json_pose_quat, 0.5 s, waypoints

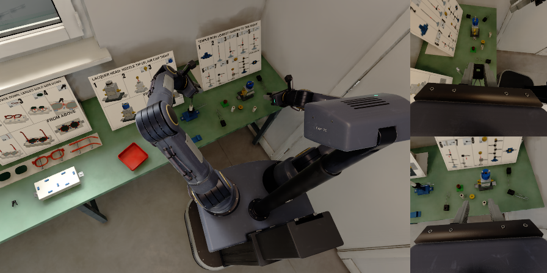R 469 -233 966, 65 14 -74, 21 -98 0, 42. L 518 124 1045, 19 -68 -71, -97 -26 0, 21. Base. Camera -127 377 1949, 40 -22 -89, -26 -96 11
{"right": {"position": [0.469, -0.233, 0.966], "rotation": [0.038, -0.928, -0.097, -0.357], "gripper": 0.042}, "left": {"position": [0.518, 0.124, 1.045], "rotation": [0.233, 0.733, -0.561, 0.305], "gripper": 0.021}, "base": [0.000, 0.000, 0.000]}

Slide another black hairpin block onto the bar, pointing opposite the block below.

{"left": {"position": [0.571, 0.131, 1.030], "rotation": [0.235, 0.731, -0.565, 0.303], "gripper": 0.000}}
